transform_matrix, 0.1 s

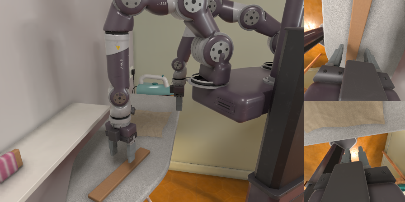R 367 70 969, -3 -4 -100, 78 -63 0, 26. L 149 470 956, 0 0 -100, 86 51 0, 64. Base. Camera -446 689 1410, 81 -46 -37, -49 -87 0
right matrix: 0.628 0.777 -0.028 0.367 0.776 -0.629 -0.043 0.070 -0.051 0.005 -0.999 0.969; gripper: 0.026
left matrix: -0.509 0.861 -0.001 0.149 0.861 0.509 -0.001 0.470 -0.001 -0.001 -1.000 0.956; gripper: 0.064
base: 0.000 0.000 0.000

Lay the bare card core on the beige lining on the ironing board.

right matrix: 0.628 0.777 -0.029 0.367 0.776 -0.629 -0.044 0.070 -0.053 0.005 -0.999 0.969
left matrix: -0.510 0.860 -0.003 0.149 0.860 0.510 0.005 0.469 0.005 0.000 -1.000 0.926; gripper: 0.061
